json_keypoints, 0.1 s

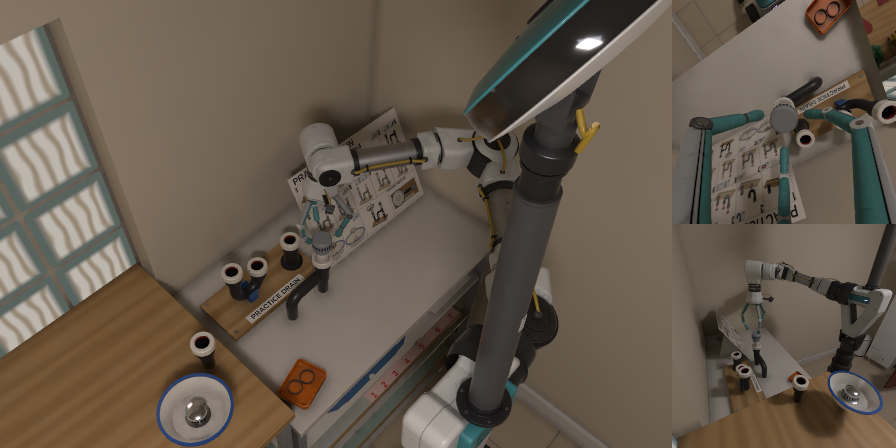R 590 -222 258, 0 0 -100, 87 50 0, 70, tips 0 -41 199, 36 20 200, -35 21 199. Base. Camera -142 495 1522, 44 -46 -77, -72 -69 0
{"arm": {"points": [590.1, -221.3, 378.0, 551.5, -244.0, 258.0, 629.2, -199.2, 258.1], "thumb": [0.0, -41.3, 199.4], "index": [36.3, 20.0, 199.8], "middle": [-35.2, 21.0, 199.1]}, "base": [0.0, 0.0, 0.000]}

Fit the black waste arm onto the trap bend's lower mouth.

{"arm": {"points": [589.8, -219.5, 354.7, 551.4, -242.1, 234.7, 628.6, -197.5, 234.8], "thumb": [0.0, -40.9, 198.6], "index": [36.6, 19.6, 199.8], "middle": [-35.3, 20.9, 199.0]}}
